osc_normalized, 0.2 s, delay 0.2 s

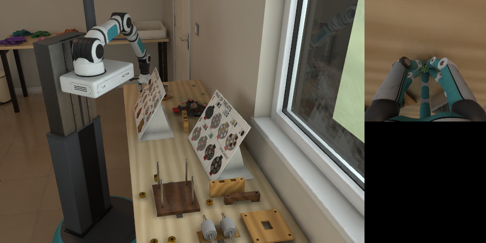R -35 637 865, 0 1 -100, 25 97 1, 19, tips 0 -18 147, 17 -6 147, 10 14 147, -10 13 147, -17 -5 147. Base. Camera 1132 -1223 1773, -39 80 -46, 90 43 0

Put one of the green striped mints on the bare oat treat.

[0.012, 0.004, 0.070, 0.000, 0.000, 0.000, 0.98, 0.000, 0.000, 0.000, 0.008, -0.006, -0.002, 0.000, 0.000, 0.000, 0.000, 0.000, 0.000, 0.000, 0.000, 0.000, 0.000, 0.000, 0.000]
